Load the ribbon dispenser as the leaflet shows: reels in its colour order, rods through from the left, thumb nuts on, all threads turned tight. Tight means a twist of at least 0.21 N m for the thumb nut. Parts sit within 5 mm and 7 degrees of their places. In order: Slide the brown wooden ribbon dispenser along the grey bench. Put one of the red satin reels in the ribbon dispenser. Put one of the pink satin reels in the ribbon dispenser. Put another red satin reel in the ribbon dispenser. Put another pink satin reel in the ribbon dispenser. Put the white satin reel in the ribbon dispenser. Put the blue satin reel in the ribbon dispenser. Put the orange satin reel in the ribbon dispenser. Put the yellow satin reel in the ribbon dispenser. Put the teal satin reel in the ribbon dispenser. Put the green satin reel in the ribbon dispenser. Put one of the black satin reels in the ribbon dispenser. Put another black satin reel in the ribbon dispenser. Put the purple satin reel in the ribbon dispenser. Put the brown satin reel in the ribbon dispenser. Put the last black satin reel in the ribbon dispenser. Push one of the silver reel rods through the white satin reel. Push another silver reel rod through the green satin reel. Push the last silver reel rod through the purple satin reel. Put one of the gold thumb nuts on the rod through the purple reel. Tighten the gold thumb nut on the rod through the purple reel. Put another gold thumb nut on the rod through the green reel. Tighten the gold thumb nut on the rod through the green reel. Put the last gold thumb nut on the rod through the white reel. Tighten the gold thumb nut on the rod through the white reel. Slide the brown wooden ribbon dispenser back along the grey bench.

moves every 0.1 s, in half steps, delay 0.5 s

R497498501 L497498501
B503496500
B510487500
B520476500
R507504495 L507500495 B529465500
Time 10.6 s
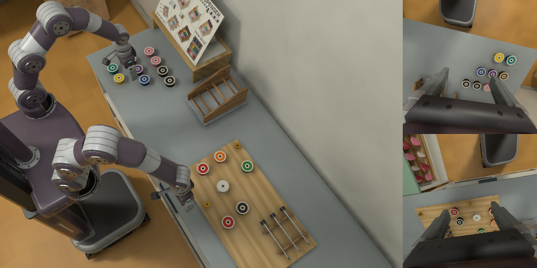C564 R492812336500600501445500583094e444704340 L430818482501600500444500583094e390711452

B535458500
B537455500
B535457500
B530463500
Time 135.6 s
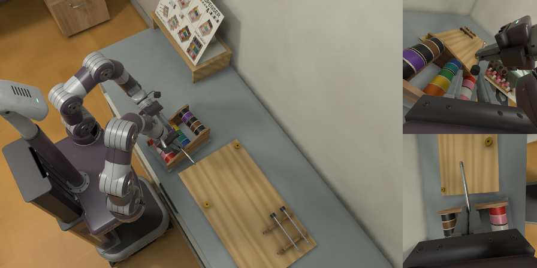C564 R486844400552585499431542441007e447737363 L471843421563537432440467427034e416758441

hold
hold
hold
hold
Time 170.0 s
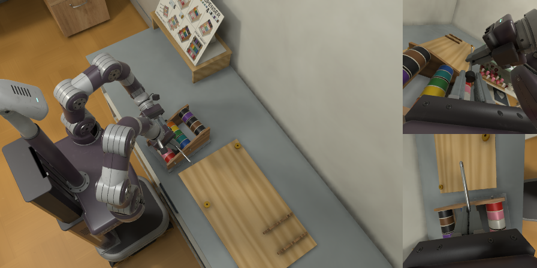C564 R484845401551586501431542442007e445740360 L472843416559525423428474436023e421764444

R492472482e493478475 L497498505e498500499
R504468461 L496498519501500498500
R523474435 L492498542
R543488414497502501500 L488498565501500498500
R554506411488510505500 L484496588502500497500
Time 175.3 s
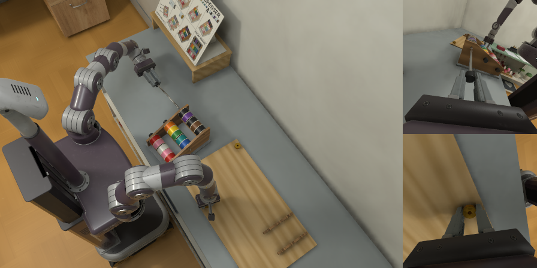C564 R518885348500600500405500467029e498760344 L456858491560523423425484436023e407802483

L503496495
hold
hold
hold
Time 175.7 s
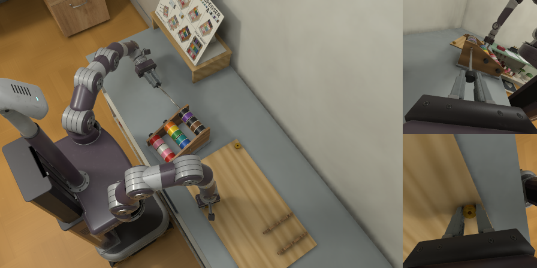C564 R518885348500600500405500467029e498760344 L458858489560523424425484436023e408801482

L501498494
L503498490
L508498486
L513498482498502499500
L518498476
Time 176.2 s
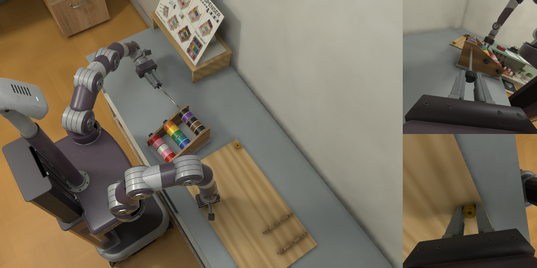C564 R518885348500600500405500467029e498760344 L458857489560523423425484436023e408801482

L521496471
L522496466
L522498466
L519498472
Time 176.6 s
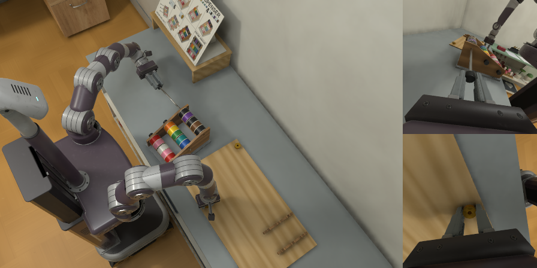C564 R518885348500600500405500467029e498760344 L460858487560523423425484436023e409800481

L514498480
hold
hold
hold
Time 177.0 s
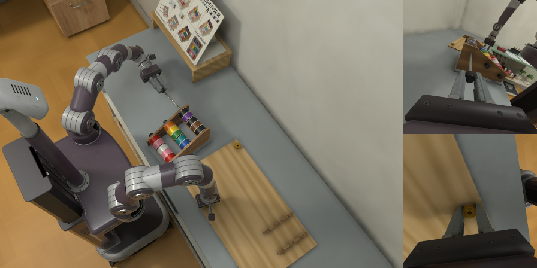C564 R518885348500600500405500467029e498760344 L465857481560522423425484436023e412798479

L504498489
L512498479
L522496469
L528496463
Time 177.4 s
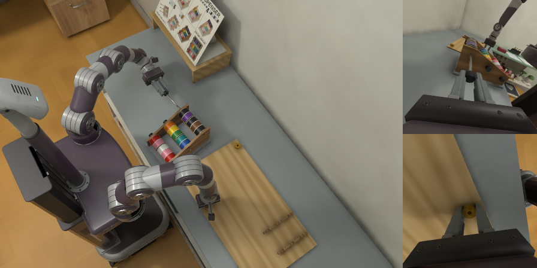C564 R518885348500600500405500467029e498760344 L467858478560522423425484436023e414797477

L530496460502500501500
L530498460
L530498460
L530498460
L526498467
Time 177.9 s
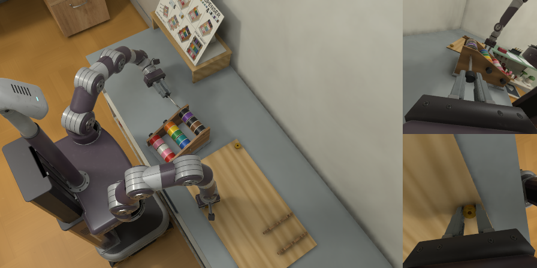C564 R518885348500600500405500467029e498760344 L470858475560522423425484436023e416795476

L520498473
L515498478
L509498484
L506498490
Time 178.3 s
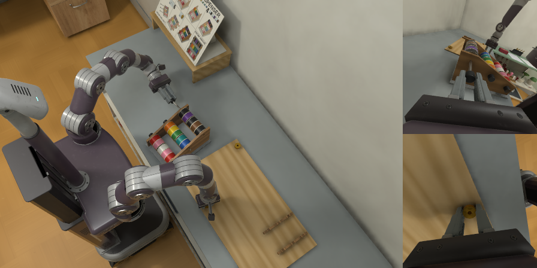C564 R518885348500600500405500467029e498760344 L477857467560523423425484436023e421792472

L504498493
hold
hold
hold
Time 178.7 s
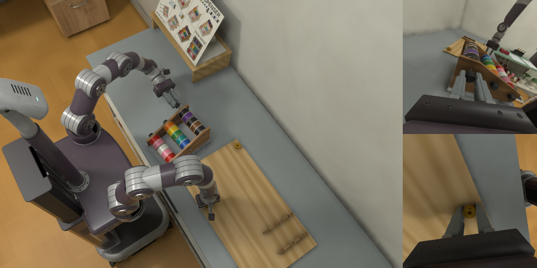C564 R518885348500600500405500467029e498760344 L482857461560523423425484436023e424791469

R500490500 L502498497
R500482500498498499500 L505498491
R506472501496488495500 L508496486
R511468504491476492500 L509496484
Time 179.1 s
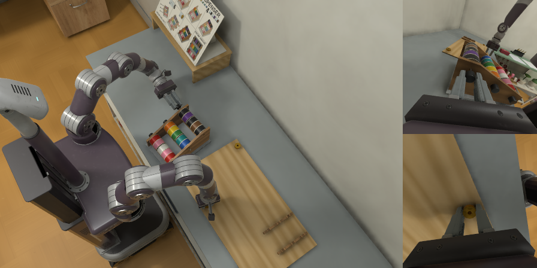C564 R518885348500600500405500467029e498760344 L484857459560523423425484436023e425791468

R518468513484456488500 L508498486
R526474522481438485500 L505498491501500498511
R531476534486422485500
R533478542493412484500 L499498497495498504500
R530482552506410482500 L499500497474492524500
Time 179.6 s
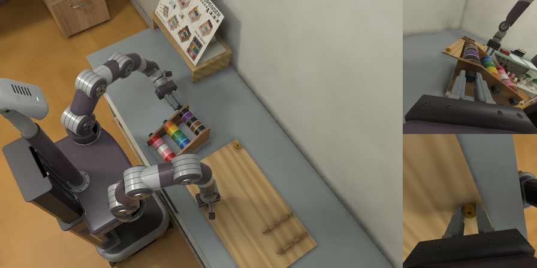C564 R518882348502600499407501464029e496758344 L485857458560523423425484436023e426790467

R524486562515408481500 L498500499452484544500
R517490570527410481500 L497498501440482556500
R512492576534412480500 L496498502437484558500
R506494577542416478500 L497498501437486558500
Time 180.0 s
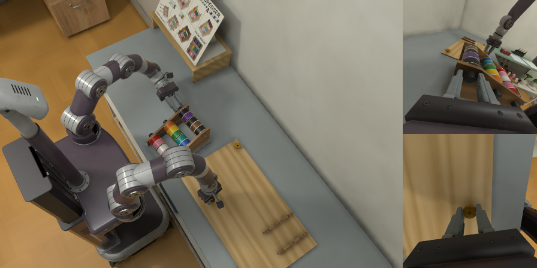C564 R523876353513599491430503428029e490755349 L486857456560523423425484436034e427790466

R503492580550418478500 L497498501436488560500
R498490580555424476500 L498498499434490559500
R495488578557426473500 L499498497434492559500
R492484574562428469500 L502498497439496562500
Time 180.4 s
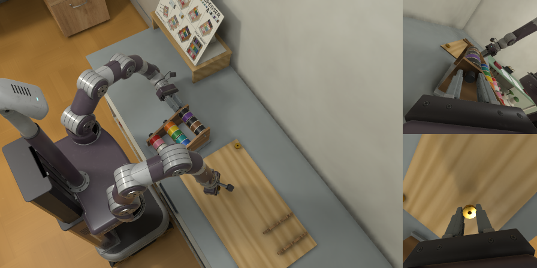C564 R528874366526596514490517402029e489754349 L486857456562516423440447440034e427792468

R490480570563430467500 L502498497443498567500
R487476566565432468500 L503498495445498568500
R487472562564432465500 L501498494449498561466
R486470557564432465500 L500498496468500539500
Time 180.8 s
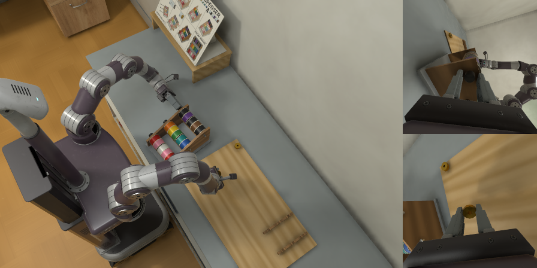C564 R529872383518580557548543424029e496760345 L486857457564505424475407473034e428797471

R486468552562432464500 L498498499
R485468547559434465500
R486468540553440468500
R490474529542454476500 L498498499500500500500
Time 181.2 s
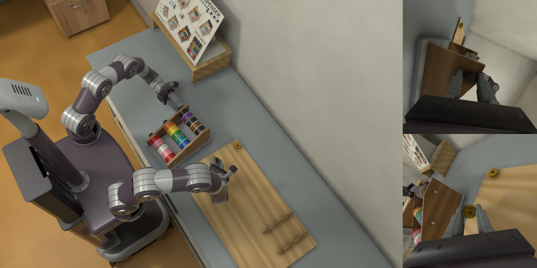C564 R527868399494546589585550481029e506777343 L487857456565501424521404517034e429797472

R492482518528470484500
R495490509516486493500 L498498499
hold
hold
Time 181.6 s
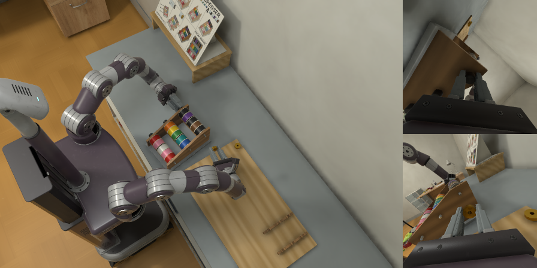C564 R524862410455512588588522542029e513798349 L487857456565501424536412531023e429797472

R498496499500500500500
R498496499501500498500
R495496501506500494500
R490496506510500490500
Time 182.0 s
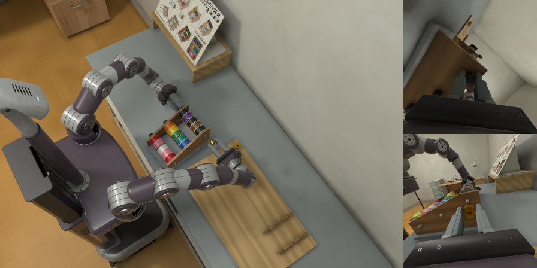C564 R522859414435501576576500565029e514809355 L487857456565501424536412531023e429797472

R482496511514500483500
R478494515519500479500e499488513
R477496517520500477500
R480496514518500480500
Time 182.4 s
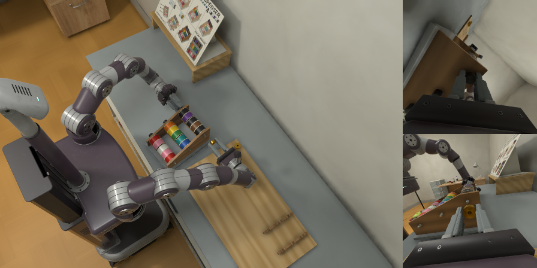C564 R522858414435500576576499565029e514810355 L487857456565501424536412531023e429797472

R484496512511500488500
R487496511
R488498509501498498500
R491498508
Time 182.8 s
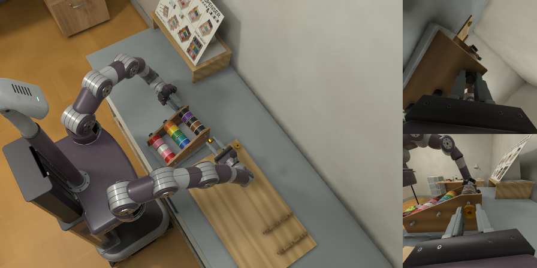C564 R519858416435499576575484564029e513807357 L487857456565501424536412531023e429797472

R492498507
R493498505496500507500 L498498499506500494500
R495498501469502538500 L498498499532500461500
R496498500440500572500 L498498499561502426500
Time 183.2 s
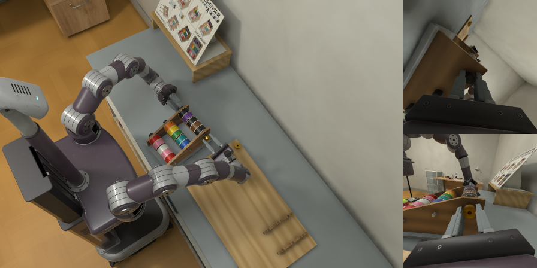C564 R516857419435499576573472562029e512806359 L487857456565501424536412531023e429797472

R497498498428500590500 L499498497575502409500
R497498498426500593500 L498498499576500408500
R498496499423500594500 L498498499577500406500
R498496499423500594500 L498498499578502404500
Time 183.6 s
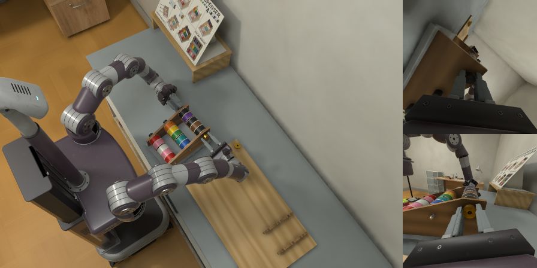C564 R514858421435499576573473563029e511806360 L487857456565501424535411530023e429797472

R498496499423500594500 L498500499577502406500
R498498499423500594500 L499500497577502406500
R498498499423500594500 L500498500577502406500
R498498499427500587500 L500498500571502412500
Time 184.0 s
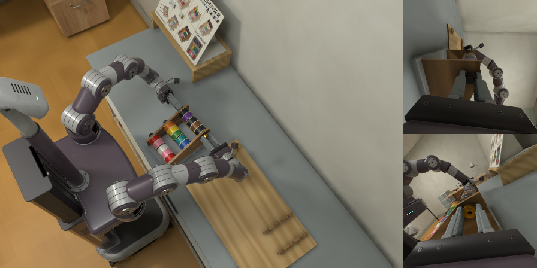C564 R514858421435498576566547558029e512805361 L487857456565501424479404481023e428798470

R500498500454500556500 L498498499545500443500
R498500499481500521500 L500498500517500478500
hold
hold
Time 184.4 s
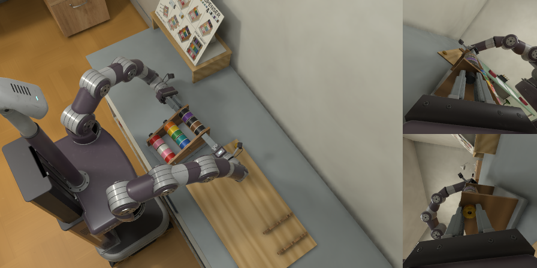C564 R514857421435498576514598514029e513804361 L487857456565501424431462439023e427799468

R500500500531500462510 L498498499469500538510
R500500500563500423509 L498498499438500575509
R502500501575500405500 L498498499424498592500
R500498500578500404500 L499498497423498594500
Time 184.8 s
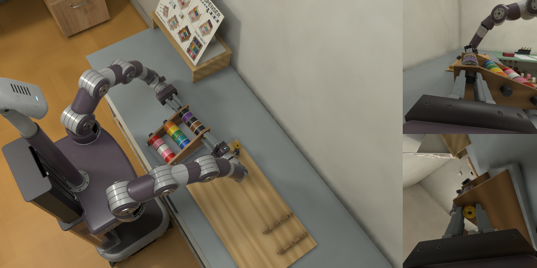C564 R513857421435498576473594479029e513803361 L487857456565501424425515435023e426801467

R497496498577500406500 L498498496423500594500
R498498496578500404500 L497498498422500596500
R499498497578500404500 L498498499425498595500
R498498499577500406500e500502500 L500498500425498595500e501494503
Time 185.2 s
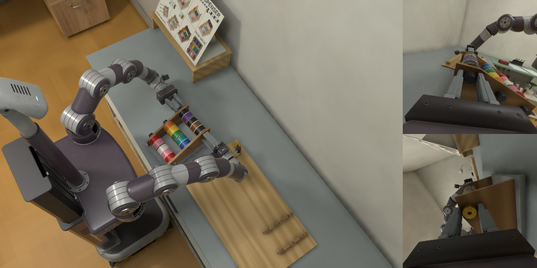C564 R514857421435498576497600500038e513804361 L487857456565501424425482436032e427800468

R498498499577500406500 L498496499423500594500
R498498499567500419462 L498496499433500581468
R498498499515500481500 L498498499485500519500
R498498499458500552500 L499498497543500449500
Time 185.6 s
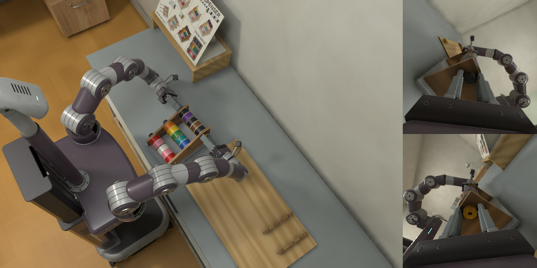C564 R514857421435499576558564551038e512804361 L487857455565501424464412469032e428799470

R498498499430500586500 L499498497571500412500
R498498499423500594500 L499498497578500404500
R497498501422500596500 L498498499577500406500
R497498501422500596500 L498498499577500406500
